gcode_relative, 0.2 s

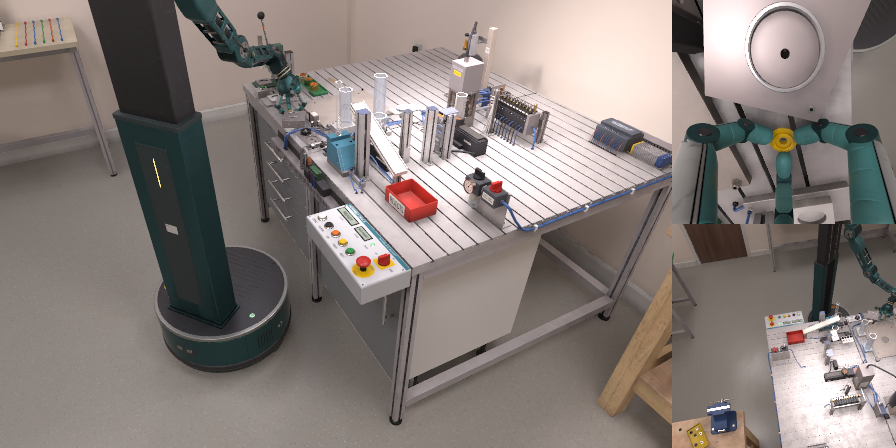R 544 -54 1, 0 0 -100, -13 99 0, 26, tips 0 -22 136, 18 10 136, -18 10 136. Base. Camera -1108 -1016 887, 72 33 -61, 41 -91 -1

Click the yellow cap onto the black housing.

G91 G1 X0.5 Y-0.8 Z1.2 A0.0 B0.0 C0.0 S11.1
